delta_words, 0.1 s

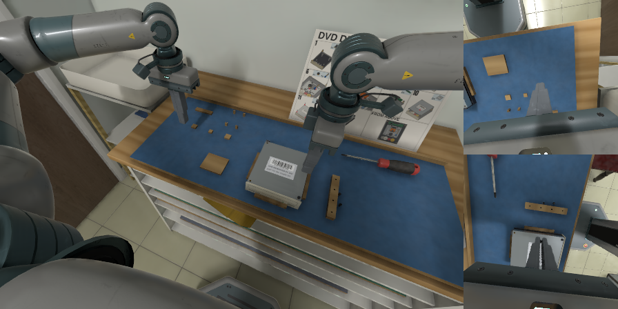R 192 410 304, 0 100 -2, -40 -2 -92, 6. L -151 416 493, 1 100 1, -92 1 40, 0. Camera 510, 0 77 64, 100 0 0

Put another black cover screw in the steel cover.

R left 39 away 60 tipaway 1 close 6 L right 0 open 1
